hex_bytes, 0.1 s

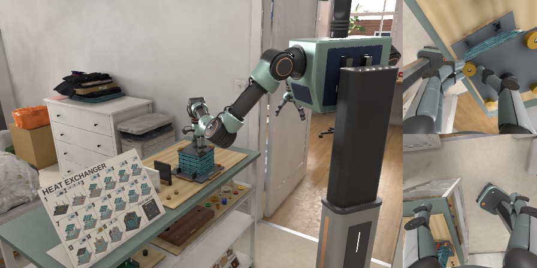R 492 533 1763, 1 100 -1, 79 -1 -61, 126, tips 0 -80 143, 12 78 144, -12 79 144. L -31 602 1443, 0 100 0, -41 0 91, 18, tips 0 19 146, 12 -16 146, -12 -15 146. Base. Camera 759, -1 33 94, 100 3 0

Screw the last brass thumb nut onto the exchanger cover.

80080080080080080000080080080080080080080080080080F8037F88017FE5C5D6D80080F8018007D88018007D8801800800800
